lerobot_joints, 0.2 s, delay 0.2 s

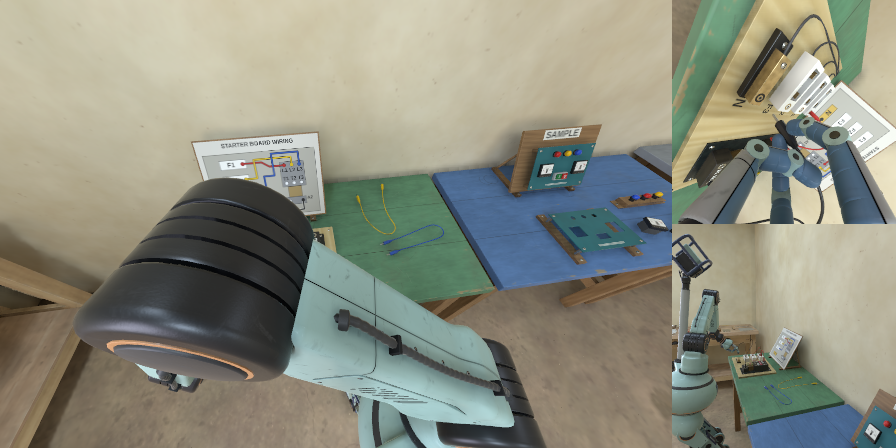R joints -64 37 115 -85 52 140, 345 374 111, 72 -13 -68, 69 0 72, 18, tips 0 28 103, 13 5 145, -9 -1 143. Torso joints 277. Base. Head -20 53. Camera 42 185 718, 56 -20 -80, -34 -94 0
{"j1.pos": -64.5, "j2.pos": 37.2, "j3.pos": 115.2, "j4.pos": -85.1, "j5.pos": 51.8, "j6.pos": 140.1, "grip.pos": 12, "thumb_x.pos": 0.0, "thumb_y.pos": 28.2, "thumb_z.pos": 102.7, "index_x.pos": 12.6, "index_y.pos": 4.5, "index_z.pos": 145.2, "middle_x.pos": -8.8, "middle_y.pos": -0.7, "middle_z.pos": 143.0, "t1.pos": 276.5, "forward.pos": 0.0, "left.pos": 0.0, "turn_left.pos": 0.0, "pan.pos": -19.8, "tilt.pos": 53.1}

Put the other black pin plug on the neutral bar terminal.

{"j1.pos": -65.5, "j2.pos": 42.6, "j3.pos": 112.3, "j4.pos": -85.1, "j5.pos": 54.5, "j6.pos": 140.5, "grip.pos": 2, "thumb_x.pos": 0.0, "thumb_y.pos": 28.1, "thumb_z.pos": 102.3, "index_x.pos": -2.2, "index_y.pos": 0.7, "index_z.pos": 137.2, "middle_x.pos": 3.6, "middle_y.pos": 0.7, "middle_z.pos": 137.4, "t1.pos": 276.5, "forward.pos": 0.1, "left.pos": 0.0, "turn_left.pos": 0.0, "pan.pos": -19.8, "tilt.pos": 53.1}
